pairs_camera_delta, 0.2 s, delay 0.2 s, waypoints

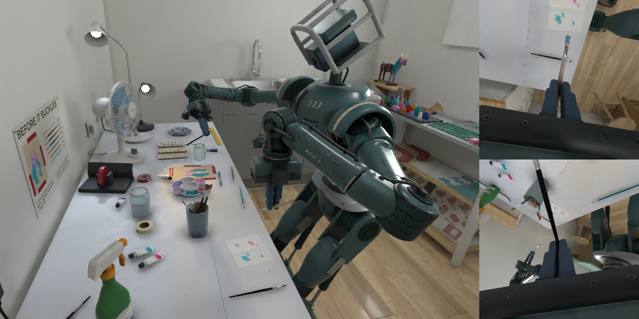R -132 -107 1212, 30 88 -38, 47 21 86, 3. L 82 110 764, -3 91 41, 97 -6 22, 7. Base. Camera 685, 3 -91 -42

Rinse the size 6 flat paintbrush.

R: position x=+0 y=+0 z=+1 rotation rx=+0.7 ry=-0.3 rz=+0.3 grip=-3 | L: position x=+0 y=+0 z=+1 rotation rx=-0.4 ry=-0.3 rz=+0.0 grip=-7 | base forward=+0 left=+2 turn_left=+0.0
